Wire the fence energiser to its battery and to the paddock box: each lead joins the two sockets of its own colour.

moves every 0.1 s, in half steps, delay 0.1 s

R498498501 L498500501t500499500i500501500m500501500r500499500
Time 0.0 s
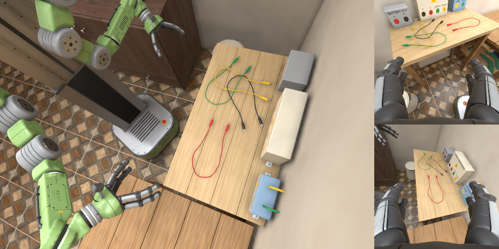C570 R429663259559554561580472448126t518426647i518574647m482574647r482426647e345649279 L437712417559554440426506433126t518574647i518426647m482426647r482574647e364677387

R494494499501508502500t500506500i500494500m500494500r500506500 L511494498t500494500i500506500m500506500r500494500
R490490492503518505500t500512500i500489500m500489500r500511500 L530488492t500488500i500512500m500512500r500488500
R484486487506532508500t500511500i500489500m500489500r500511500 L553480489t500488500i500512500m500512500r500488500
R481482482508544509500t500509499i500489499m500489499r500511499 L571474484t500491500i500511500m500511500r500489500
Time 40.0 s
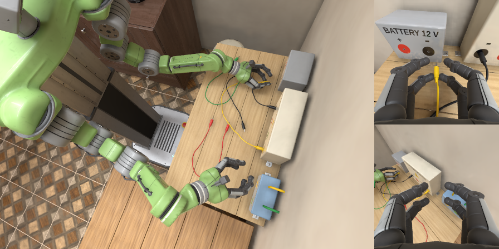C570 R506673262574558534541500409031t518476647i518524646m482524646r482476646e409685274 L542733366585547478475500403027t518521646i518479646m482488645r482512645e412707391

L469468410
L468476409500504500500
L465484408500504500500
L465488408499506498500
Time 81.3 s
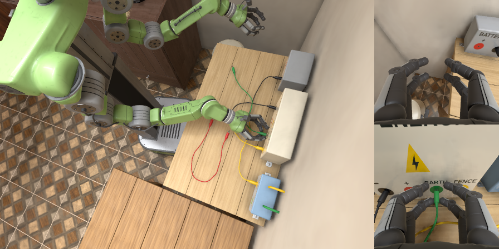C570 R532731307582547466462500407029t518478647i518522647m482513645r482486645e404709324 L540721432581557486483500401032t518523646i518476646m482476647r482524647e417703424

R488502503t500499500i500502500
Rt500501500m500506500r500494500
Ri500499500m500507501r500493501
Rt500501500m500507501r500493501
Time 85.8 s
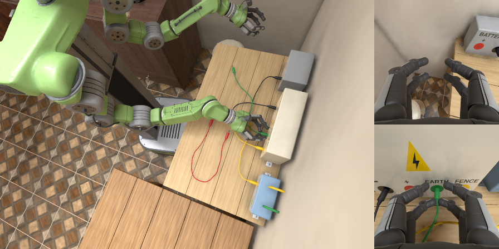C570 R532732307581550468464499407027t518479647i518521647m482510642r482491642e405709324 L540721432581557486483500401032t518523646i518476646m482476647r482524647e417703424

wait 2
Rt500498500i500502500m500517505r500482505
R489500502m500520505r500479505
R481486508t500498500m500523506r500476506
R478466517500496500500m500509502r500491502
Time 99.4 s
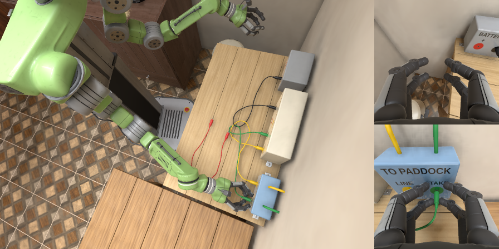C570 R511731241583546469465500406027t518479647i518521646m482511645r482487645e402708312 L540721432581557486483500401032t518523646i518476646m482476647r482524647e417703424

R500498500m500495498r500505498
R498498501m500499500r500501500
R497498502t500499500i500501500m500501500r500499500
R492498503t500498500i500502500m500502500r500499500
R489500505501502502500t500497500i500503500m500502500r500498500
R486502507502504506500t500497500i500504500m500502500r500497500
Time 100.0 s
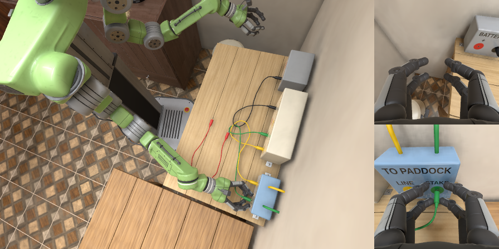C570 R511731241583546469465500406028t518478647i518522647m482513645r482486645e402708313 L540721432581557486483500401032t518523646i518476646m482476647r482524647e417703424

Rt500499500i500501500m500502500
Rm500507501r500494501
Rm500508501r500494501
Rm500507501r500494501
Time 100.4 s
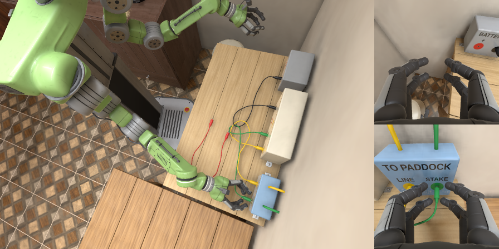C570 R509732242581548468464499407033t518475647i518525647m482515645r482483645e401707314 L540721432581557486483500401032t518523646i518476646m482476647r482524647e417703424

Rm500505501r500496501
hold
hold
Rm500501500
Rt500503500i500497500m500491500r500509500
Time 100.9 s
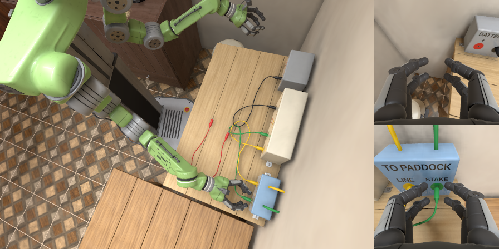C570 R509732242581548468464499407032t518476647i518524647m482523647r482477646e401707314 L540721432581557486483500401032t518523646i518476646m482476647r482524647e417703424

Rm500481494r500518494
Rr500518493
Rm500482492r500518492
Rm500483491r500517491
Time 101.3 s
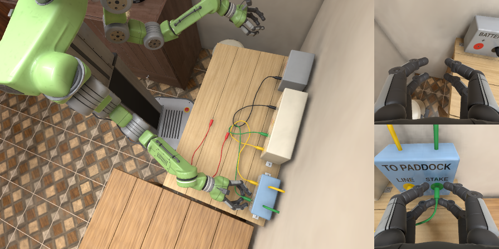C570 R509732242582548468464499407027t518479647i518521646m482509643r482490643e401707314 L540721432581557486483500401032t518523646i518476646m482476647r482524647e417703424

Rm500483491r500517491
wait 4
R498498501
R504498499
R508498497
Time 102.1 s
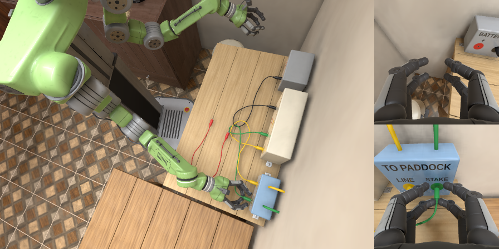C570 R509732242581548468464499407026t518479647i518521646m482509643r482491642e401707313 L540721432581557486483500401032t518523646i518476646m482476647r482524647e417703424

R509496496
R514496496
R516496494
R517494493
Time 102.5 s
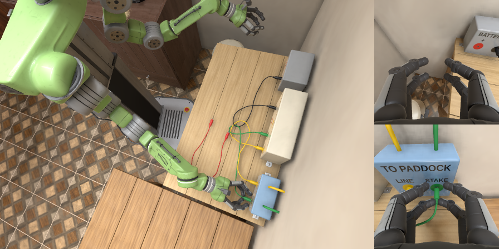C570 R510732242581549468464499407026t518479647i518521646m482509643r482491642e402707313 L540721432581557486483500401032t518523646i518476646m482476647r482524647e417703424

R519494492
R517494493
R522492493
R526490492
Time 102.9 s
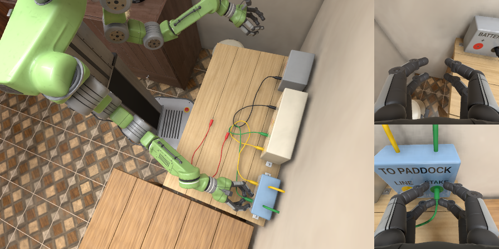C570 R511732241581550468464499407026t518479647i518521646m482510642r482491642e403707312 L540721432581557486483500401032t518523646i518476646m482476647r482524647e417703424

R528490491
R531488489
R534488487
R540488485
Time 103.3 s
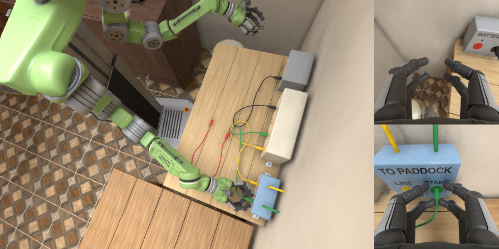C570 R511732241580550468464499407026t518479647i518521646m482510642r482491641e404707311 L539720432581557486483500401032t518523646i518476646m482476647r482524647e417703424

R506504498500500500500i500501501
Rt501501500
hold
hold
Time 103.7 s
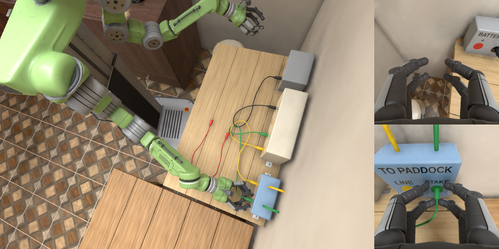C570 R511732241580551469464499407027t518479647i518521647m482510642r482491641e404706311 L540721433581557486483500401032t518523646i518476646m482476647r482524647e417703424

hold
Rt499499500i500499500
R507502500
R503502501
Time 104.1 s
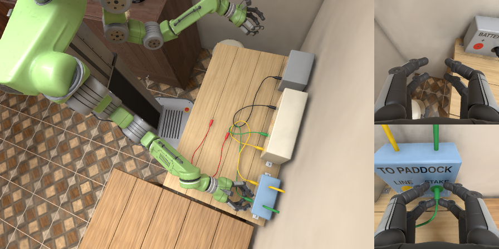C570 R511732241580551469464499407026t519479646i518521647m482510642r482491642e404706311 L540721433581557486483500401032t518523646i518476646m482476647r482524647e417703424

R498502501
R493502504
R493502504
R493502504
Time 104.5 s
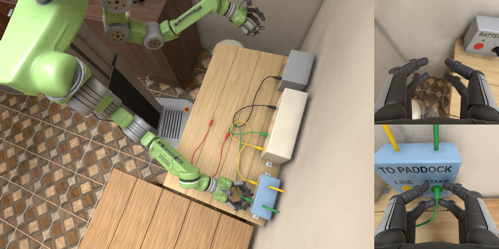C570 R511732241580551469464499407026t518478647i518521647m482510642r482491642e403707312 L540721432581557486483500401032t518523646i518476646m482476647r482524647e417703424

hold
hold
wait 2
Rt500498500i500503500m500516504r500481505
R492500503m500519505r500478506
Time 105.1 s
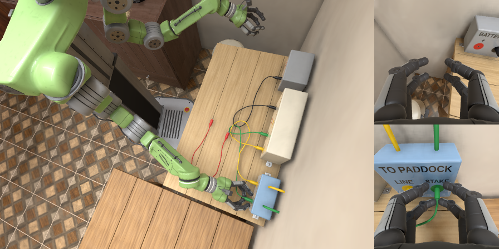C570 R511732241581550468464499407026t518478647i518521647m482510643r482492642e402707312 L540721432581557486483500401032t518523646i518476646m482476647r482524647e417703424

R482486509501498502500m500522505r500475506
R476466518500494500500m500509502r500492502
R471466539500478500500m500499499r500502499
R468472557500460500500m500495499r500506499
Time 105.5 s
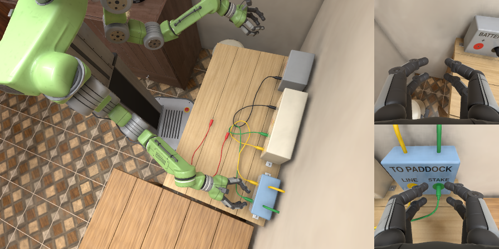C570 R507728245581551472467499405031t518476647i518523647m482529648r482471648e400707314 L540721432581557486483500401032t518523646i518476646m482476647r482524647e416703424

R471484568500446500500
R478494572501440497500
R482502574501436497500
R483506576502436499500
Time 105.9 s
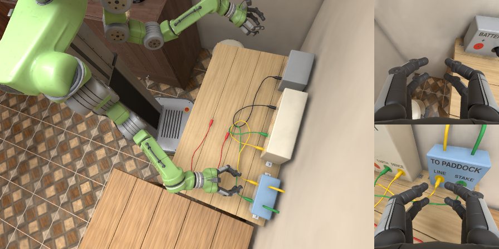C570 R502726260586550504505499400031t518476647i518523647m482524647r482476647e397706315 L540721432581557486483500401032t518523646i518476646m482476647r482524647e417703424

R483508576502436499500
R485508575502436499500
R485508575502436499500
R485506578503436501500
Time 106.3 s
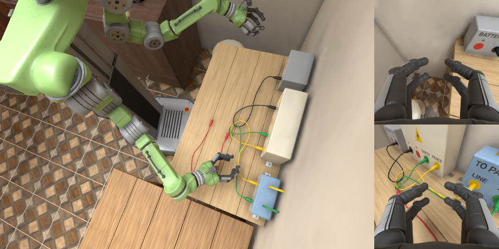C570 R499727275579550537543499410031t518476647i518524647m482524647r482476647e401705310 L540721432581557486483500401032t518523646i518476646m482476647r482524647e417703424

R485508578503436501500
R486508577503438501500
R488506568502444499500
R488504561500454500500
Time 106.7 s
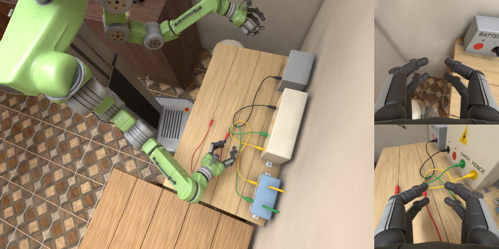C570 R496729292555549568578500437031t518476647i518524647m482524647r482476647e408702305 L540721432581557486483500401032t518523646i518476646m482476647r482524647e417703424

R490504550501470502500
R491502540501484502500
R494502523
hold
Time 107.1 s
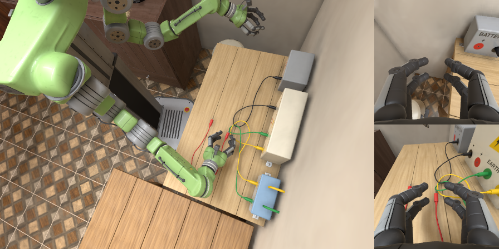C570 R493730303537549579590500457031t518476647i518524647m482524647r482476647e412700304 L540721432581557486483500401032t518523646i518476646m482476647r482524647e416703424

hold
hold
hold
R500508507t500505500i500495500m500494500r500506500
R503520512502498499500
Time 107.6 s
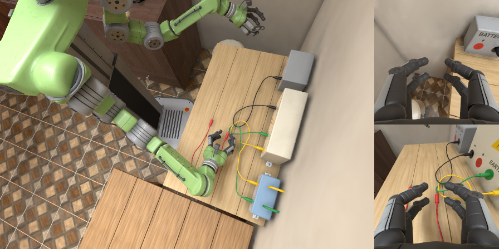C570 R493730304537549579591500458031t518476647i518524647m482524647r482476647e412700304 L540721432581557486483500401032t518523646i518476646m482476647r482524647e417703424

R504532517i500495500
R506536516t500503499i500495498m500495498r500505498
R502534511t501512496i500483494m500483494r500517494
R501528504t500502499i500496499m500496499r500504499
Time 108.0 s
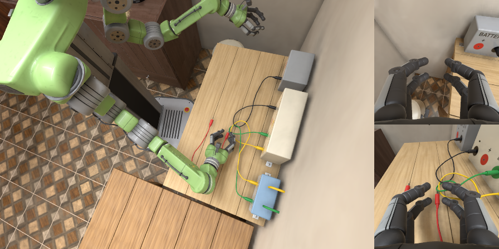C570 R494735306536548580591500459022t518481646i518519647m482519647r482481647e412702305 L540721432581557486483500401032t518523646i518476646m482476647r482524647e417703424

R499520503t500508497i500488496m500488496r500512496
R498512501t500495502i500507503m500508503r500492503
R497508502m500508503r500492503
R498508501500500500500t500495503m500510504r500491504
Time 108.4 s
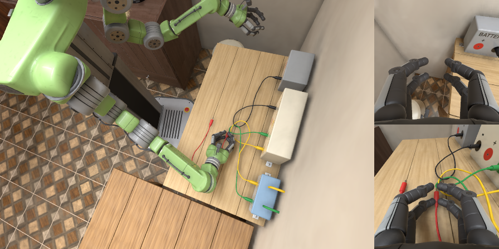C570 R495740307536548580591500458004t518488644i518508643m482509644r482490644e412703305 L540721432581557486483500401032t518523646i518476646m482476647r482524647e417703424

Rr500496502
R498500501
Rm500503501
Rr500499500
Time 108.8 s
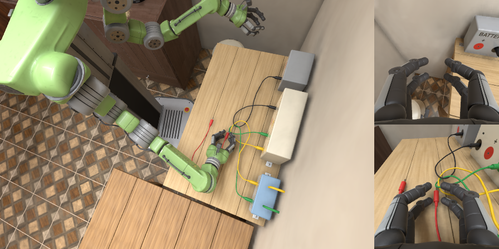C570 R495741307537548580591500458016t518483647i518516646m482517647r482483647e412703305 L540721432581557486483500401032t518523646i518476646m482476647r482524647e417703424

hold
Rm500502500
Rt500495500i500505501m500491500r500509500
Rm500482493r500518493
Ri500505500
Rm498488494r499512494
